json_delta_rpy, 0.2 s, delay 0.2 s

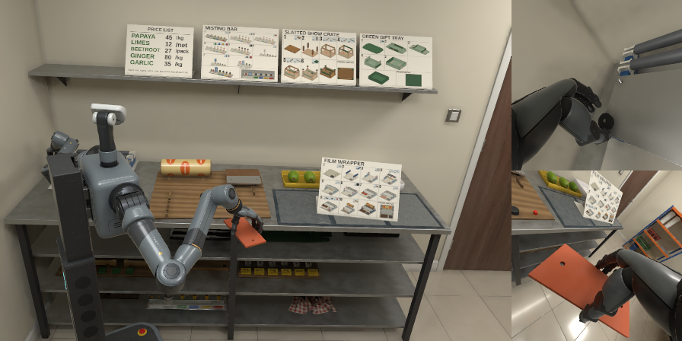R 488 -303 201, -1 0 -100, 100 -1 -1, 84, tips 17 -3 124, 28 97 125, 6 98 125, -17 98 121. L -65 881 101, -2 6 -100, 29 -95 -7, 45, tips 19 -13 124, 26 -74 125, 6 -75 125, -13 -40 66. Base. Camera -220 -1484 1131, 48 76 -43, 86 -51 6

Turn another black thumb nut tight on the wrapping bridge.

{"right": {"position": {"x": -1.1, "y": -1.2, "z": -0.2}, "grip": 0.72}, "left": {"position": {"x": 7.0, "y": 16.6, "z": -1.1}, "grip": 0.40, "thumb": {"thumb_x": 1.7, "thumb_y": -0.4, "thumb_z": -0.1}}, "base": {"forward": -0.1, "left": 0.0, "turn_left": 0.1}}
